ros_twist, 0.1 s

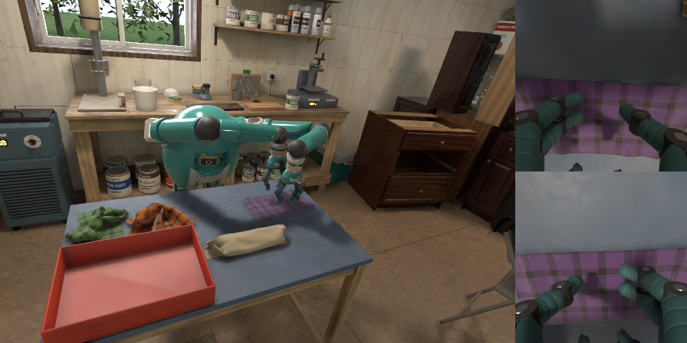R 391 218 62, 7 0 -100, -7 100 0, 40, tips 0 -29 146, 12 28 147, -12 28 146. L 500 224 58, -5 0 -100, 6 -100 -1, 40, tips 0 29 146, 12 -28 147, -12 -28 147. Base. Camera 1330 -352 689, -79 40 -46, 40 91 11

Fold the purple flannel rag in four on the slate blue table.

right_twist: {linear: {x: 0.000, y: 0.001, z: -0.035}, angular: {x: 0.00, y: 0.00, z: 0.00}}
right_gripper: {position: 0.040}
right_thumb: {thumb_x: 0.000, thumb_y: 0.000, thumb_z: 0.000}
right_index: {index_x: 0.000, index_y: 0.000, index_z: 0.000}
right_middle: {middle_x: 0.000, middle_y: 0.000, middle_z: 0.000}
left_twist: {linear: {x: -0.001, y: 0.005, z: -0.031}, angular: {x: 0.00, y: 0.00, z: 0.00}}
left_gripper: {position: 0.040}
left_thumb: {thumb_x: 0.000, thumb_y: 0.000, thumb_z: 0.000}
left_index: {index_x: 0.000, index_y: 0.000, index_z: 0.000}
left_middle: {middle_x: 0.000, middle_y: 0.000, middle_z: 0.000}
cmd_vel: {linear: {x: 0.000, y: 0.000}, angular: {z: 0.00}}
